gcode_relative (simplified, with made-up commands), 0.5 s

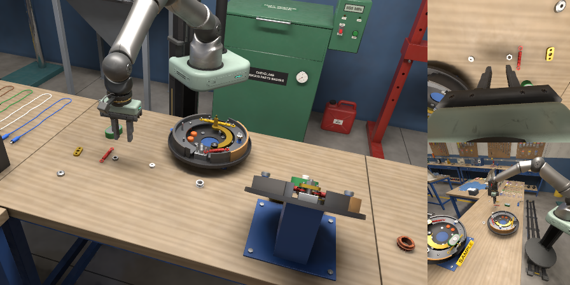R 400 -551 896, 0 0 -100, -72 -69 0, 32. Base. Camera 1275 -892 1507, -65 51 -56, 58 81 7

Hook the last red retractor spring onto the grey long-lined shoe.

G91 G1 X-35.2 Y-55.5 Z-45.8 A0.0 B-0.1 C-2.2 S31.6
